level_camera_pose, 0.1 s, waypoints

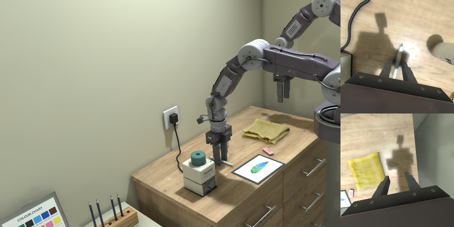R 467 629 1531, 0 100 1, 70 0 72, 51. L 119 749 1226, 0 100 0, 72 0 70, 33. Camera 762, -5 39 92, 99 12 0
R617657633500600501570500572051 L530687556500600500572500570033

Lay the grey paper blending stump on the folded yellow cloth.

L530687556500600500572500570009
